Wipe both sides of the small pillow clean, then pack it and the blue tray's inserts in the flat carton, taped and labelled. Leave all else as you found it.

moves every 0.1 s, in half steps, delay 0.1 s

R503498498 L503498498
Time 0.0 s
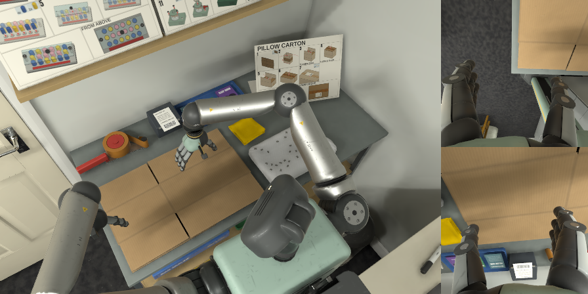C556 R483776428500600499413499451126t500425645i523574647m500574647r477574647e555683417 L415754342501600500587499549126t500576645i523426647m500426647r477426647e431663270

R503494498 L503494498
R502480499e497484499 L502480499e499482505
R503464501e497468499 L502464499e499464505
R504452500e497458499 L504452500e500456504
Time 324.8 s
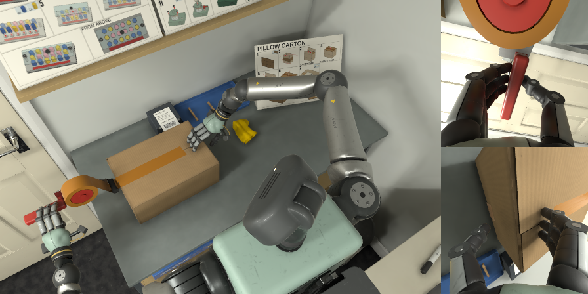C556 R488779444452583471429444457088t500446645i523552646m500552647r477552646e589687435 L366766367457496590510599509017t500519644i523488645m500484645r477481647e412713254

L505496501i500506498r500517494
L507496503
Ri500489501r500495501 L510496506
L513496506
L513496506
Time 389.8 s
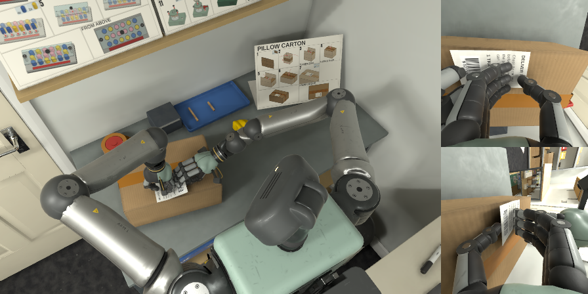C556 R473765395421547461457412479036t500470644i523524647m500524647r477522646e601708437 L453770391495600499404495472010t500514645i523487646m500487647r477487647e421670333

R505500501t500499501r500508502
R514500503t500500501
R525498506r500507501
R536498509t500501500 Lm500494502r500496501
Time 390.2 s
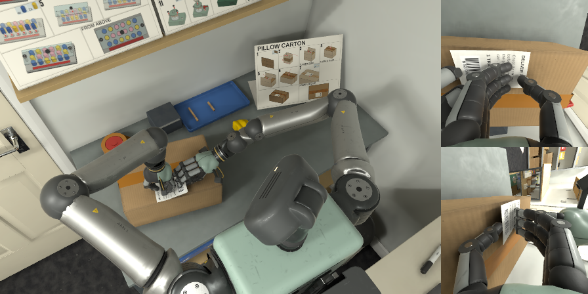C556 R474765396421547461458411480036t500470646i523524647m500524647r477526647e602708436 L453770391495600499404495472010t500514645i523487646m500487647r477486647e421670333

R542498512t500502499r500501500 Li500492503
R545500513r500496499
R544496516t500500499i500503500m500503500r500497499 Li500498502m500501501r500501500
R539496511t500496499i500506500m500506500r500501499e535484493 Li500498502m500501501r500501500
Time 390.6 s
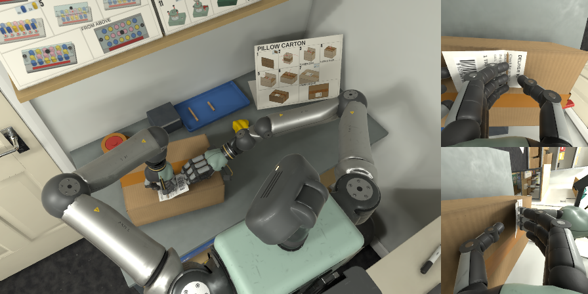C556 R482764398421546461458411480034t500472645i523524647m500524647r477528647e610708435 L454769392496600499404495472014t500514645i523482647m500483647r477484647e421670334

R538494512t500493500i500509500m500509500r500506500e540486490 Li500498502m500501501r500501500
R540494516r500506500e542492489 Li500498502m500501501
R541496518t500496500 Li500499502m500502501r500501500
R529504510 Li500500502
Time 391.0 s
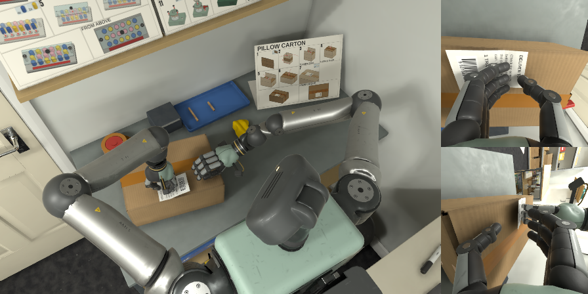C556 R493763402421547461458412480048t500466645i523532647m500532647r477532647e622705432 L454770392496600499404496472013t500514645i523484647m500484647r477485647e421670334

R512512504 Lm500503500
R500514500 Li500500502r500501499
R497514499 Li500500502m500503500
Rt500496501 Li500501502
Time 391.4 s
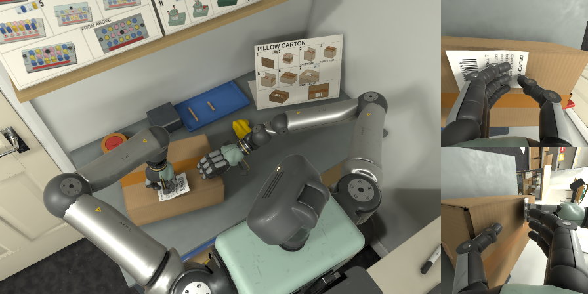C556 R495765403421546461458411480046t500469644i523533647m500533647r477533647e624706431 L455770392496600499404496471012t500514645i523484647m500485647r477487647e421670334

Rt500494501 Lm500503500
Rt500492501 Li500502501
Rt500491502
Rt500490502 Li500503501
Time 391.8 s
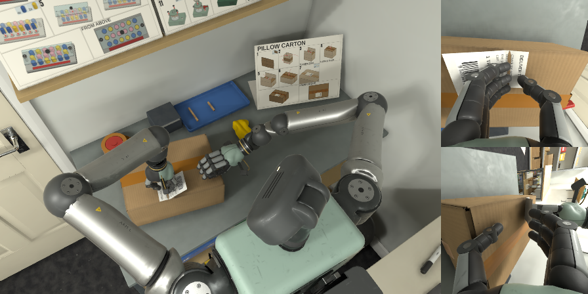C556 R495765403421547461458412480045t500471644i523533647m500533647r477533647e624706431 L455770392496600498404496471009t500514645i523485647m500488647r477487646e422670334

Rt500489502 L494518494
Rt500488502 L501518495
Rt500487502 L512518497i500503501m500499500
L524516502m500497500
